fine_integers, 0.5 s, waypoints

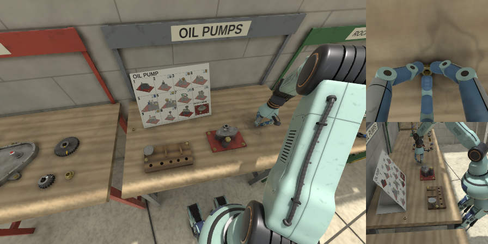R 384 -363 15, 0 0 -100, 68 74 0, 13, tips 0 -14 146, 13 7 146, -13 7 146. Base. Camera 46 191 633, 59 -16 -79, -25 -97 0
38396,-36320,1471,11389,29250,15,1319,0,-1445,14650,1251,728,14637,-1291,738,14634,0,0,0

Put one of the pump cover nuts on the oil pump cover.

38338,-35935,2207,11204,29321,19,0,0,-926,14341,612,376,14236,-683,415,14303,-1,1,0
